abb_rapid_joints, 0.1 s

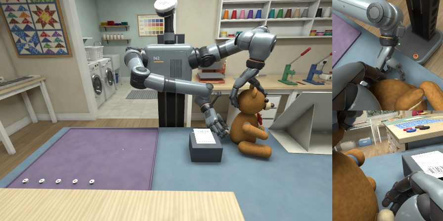R joints 81 -2 -88 87 -161 75 -25, 398 307 39, 21 69 -69, 95 -30 -1, 38, tips 17 20 123, 26 74 125, 6 74 124, -13 40 67. L joints -34 113 43 118 122 -83 -69, 413 378 221, 7 45 -89, 17 87 46, 96, tips 19 14 121, 29 -102 124, 6 -105 124, -17 -97 122. Torso joints 626. Base. Camera 1102 101 469, -90 -11 -42, -11 99 -2
T_ROB_R: MoveAbsJ [80.7,-2.0,-87.8,87.2,-161.2,75.0,-25.5], vmax, fine, tool0;
T_ROB_R: g_MoveTo 38.1;
T_ROB_R: Set_thumb [16.7,19.5,123.2];
T_ROB_R: Set_index [26.0,74.1,124.6];
T_ROB_R: Set_middle [5.6,74.2,124.5];
T_ROB_R: Set_ring [-13.1,39.9,66.6];
T_ROB_L: MoveAbsJ [-34.3,112.7,42.7,118.5,122.2,-83.3,-68.9], vmax, fine, tool0;
T_ROB_L: g_MoveTo 96.0;
T_ROB_L: Set_thumb [18.9,14.5,121.1];
T_ROB_L: Set_index [28.7,-102.0,123.9];
T_ROB_L: Set_middle [5.6,-105.1,124.0];
T_ROB_L: Set_ring [-17.0,-96.6,121.6];
Set_torso [626.5];
Set_base [0.0,0.0,0.0];

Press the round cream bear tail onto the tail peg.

T_ROB_R: MoveAbsJ [80.7,-2.1,-87.7,86.8,-160.9,74.7,-25.8], vmax, fine, tool0;
T_ROB_R: g_MoveTo 32.9;
T_ROB_R: Set_thumb [16.7,23.5,123.2];
T_ROB_R: Set_index [26.0,69.1,124.6];
T_ROB_R: Set_middle [5.6,69.2,124.5];
T_ROB_R: Set_ring [-13.1,39.9,66.7];
T_ROB_L: MoveAbsJ [-35.6,113.6,41.5,117.4,123.8,-81.7,-70.6], vmax, fine, tool0;
T_ROB_L: g_MoveTo 86.8;
T_ROB_L: Set_thumb [18.7,-34.9,121.4];
T_ROB_L: Set_index [25.8,-67.3,125.4];
T_ROB_L: Set_middle [2.6,-80.9,123.6];
T_ROB_L: Set_ring [-17.2,-90.9,122.1];
Set_torso [625.5];
